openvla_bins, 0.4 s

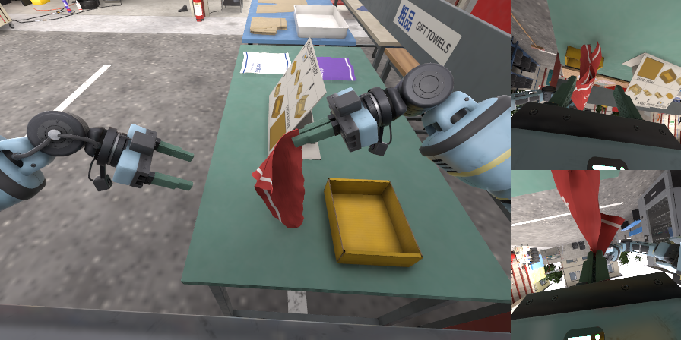R 82 -60 434, -91 33 26, 8 74 -66, 3. L -143 0 478, 81 28 52, -15 -75 64, 69. Base. Camera 1395, 0 -67 -75

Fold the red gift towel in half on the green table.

129 119 134 128 149 150 12 141 118 132 140 118 120 160 128 128 128
